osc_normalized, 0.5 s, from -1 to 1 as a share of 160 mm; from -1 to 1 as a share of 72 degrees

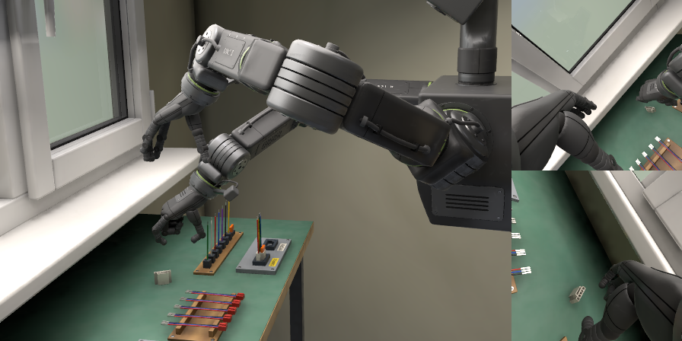R 593 131 81, 11 -9 -99, 79 61 4, 31, tips 13 10 93, 13 69 94, 5 37 62, -8 34 55, -18 33 49. L 509 254 293, 0 0 -100, -100 0 0, 81, tips 13 10 103, 18 -89 104, 3 -90 105, -11 -90 102, -24 -88 86. Base. Camera -51 1232 546, 38 -89 -24, -92 -39 -3

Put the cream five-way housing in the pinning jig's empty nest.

[0.179, 0.065, -0.234, 0.000, 0.000, 0.000, 0.37, 0.001, 0.027, -0.011, 0.005, -0.028, -0.010, 0.001, 0.000, -0.013, 0.001, 0.000, -0.009, 0.000, 0.001, -0.011, 0.000, 0.000, 0.000, 0.000, 0.000, 0.000, -1.00, 0.000, 0.000, 0.000, 0.000, 0.000, 0.000, 0.000, 0.000, 0.000, 0.000, 0.000, 0.000, 0.000, 0.000, 0.000, 0.000, 0.000, 0.000]
